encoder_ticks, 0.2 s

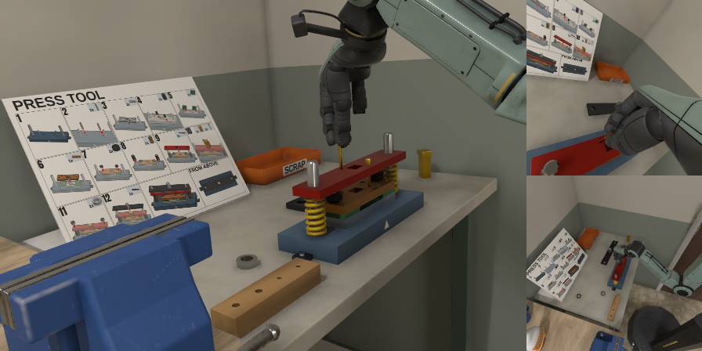R joints -44 -2 129 -23 -95 32, 436 253 164, 2 2 -100, 100 6 2, 0, tips 19 47 149, 31 66 151, 8 63 149, -13 50 71. Torso joints 752. Base. Camera -358 383 306, 97 0 -24, -2 -100 -8
1547,2022,3514,1784,972,2418,0,19,47,149,31,66,151,8,63,149,-13,50,71,752,0,0,2048

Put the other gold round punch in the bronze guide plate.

1547,2010,3497,1784,997,2428,0,20,52,147,30,63,149,8,61,149,-13,50,72,752,0,0,2048
